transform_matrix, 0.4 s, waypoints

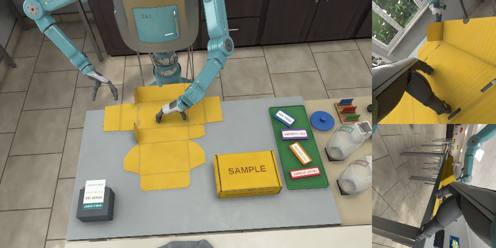R 355 -295 785, 77 -2 -64, 11 99 11, 96, tips 15 -12 123, 21 106 124, 4 107 125. L 511 37 796, 2 -2 -100, 3 100 -2, 96, tips 16 9 123, 21 -106 124, 4 -106 126. Base. Camera 1277 122 1950, -54 -2 -84, 5 100 -5
right matrix: -0.632 0.114 0.766 0.355 0.155 0.988 -0.020 -0.295 -0.759 0.106 -0.642 0.785; gripper: 0.096; thumb: 0.015 -0.012 0.123; index: 0.021 0.106 0.124; middle: 0.004 0.107 0.125
left matrix: -0.999 0.029 0.024 0.511 0.028 0.999 -0.022 0.037 -0.024 -0.021 -0.999 0.796; gripper: 0.096; thumb: 0.016 0.009 0.123; index: 0.021 -0.106 0.124; middle: 0.004 -0.106 0.126
base: 0.000 0.000 0.000

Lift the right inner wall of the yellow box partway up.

right matrix: -0.636 0.114 0.763 0.356 0.158 0.987 -0.015 -0.294 -0.755 0.111 -0.646 0.786; thumb: 0.016 -0.012 0.123
left matrix: -1.000 0.028 -0.001 0.500 0.028 0.998 0.056 0.047 0.003 0.056 -0.998 0.781; gripper: 0.081; thumb: 0.016 0.012 0.123; index: 0.021 -0.107 0.124; middle: 0.006 -0.079 0.126
base: -0.001 0.000 0.000
